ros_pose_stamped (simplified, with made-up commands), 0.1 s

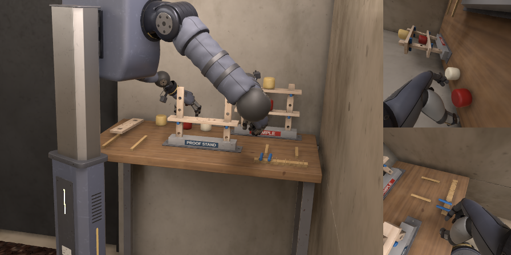R 471 -262 132, 26 59 -76, 40 -79 -47, 10, tips 15 29 124, 15 65 125, 7 43 74, -10 40 66, -22 39 59. L 689 205 78, 46 28 -84, -53 85 0, 80, tips 14 1 124, 24 -94 126, 7 -94 125, -10 -40 66, -21 -39 60. Base. Camera -997 -1102 585, 77 58 -26, 61 -79 3
right_pose: {position: {x: 0.4711, y: -0.2618, z: 0.1323}, orientation: {x: -0.925, y: -0.159, z: -0.192, w: 0.286}}
right_gripper: {position: 0.0099}
right_thumb: {thumb_x: 0.0152, thumb_y: 0.0291, thumb_z: 0.1239}
right_index: {index_x: 0.0150, index_y: 0.0646, index_z: 0.1252}
right_middle: {middle_x: 0.0067, middle_y: 0.0435, middle_z: 0.0740}
right_ring: {ring_x: -0.0098, ring_y: 0.0402, ring_z: 0.0658}
right_little: {little_x: -0.0215, little_y: 0.0388, little_z: 0.0590}
left_pose: {position: {x: 0.6889, y: 0.2045, z: 0.0780}, orientation: {x: -0.263, y: 0.923, z: 0.076, w: 0.272}}
left_gripper: {position: 0.0800}
left_thumb: {thumb_x: 0.0144, thumb_y: 0.0010, thumb_z: 0.1244}
left_index: {index_x: 0.0237, index_y: -0.0937, index_z: 0.1255}
left_middle: {middle_x: 0.0065, middle_y: -0.0943, middle_z: 0.1255}
left_ring: {ring_x: -0.0098, ring_y: -0.0403, ring_z: 0.0658}
left_little: {little_x: -0.0212, little_y: -0.0390, little_z: 0.0598}
base: {forward: 0.0000, left: 0.0000, turn_left: 0.000}

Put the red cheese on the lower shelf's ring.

right_pose: {position: {x: 0.4711, y: -0.2619, z: 0.1322}, orientation: {x: -0.925, y: -0.159, z: -0.192, w: 0.286}}
right_thumb: {thumb_x: 0.0145, thumb_y: 0.0296, thumb_z: 0.1236}
right_index: {index_x: 0.0148, index_y: 0.0635, index_z: 0.1249}
right_middle: {middle_x: 0.0066, middle_y: 0.0436, middle_z: 0.0735}
right_ring: {ring_x: -0.0099, ring_y: 0.0401, ring_z: 0.0663}
right_little: {little_x: -0.0213, little_y: 0.0388, little_z: 0.0591}
left_pose: {position: {x: 0.6900, y: 0.2047, z: 0.0739}, orientation: {x: -0.263, y: 0.923, z: 0.076, w: 0.271}}
left_gripper: {position: 0.0786}
left_thumb: {thumb_x: 0.0150, thumb_y: -0.0015, thumb_z: 0.1244}
left_index: {index_x: 0.0237, index_y: -0.0918, index_z: 0.1255}
left_middle: {middle_x: 0.0065, middle_y: -0.0917, middle_z: 0.1255}
left_ring: {ring_x: -0.0098, ring_y: -0.0404, ring_z: 0.0656}
left_little: {little_x: -0.0212, little_y: -0.0392, little_z: 0.0593}
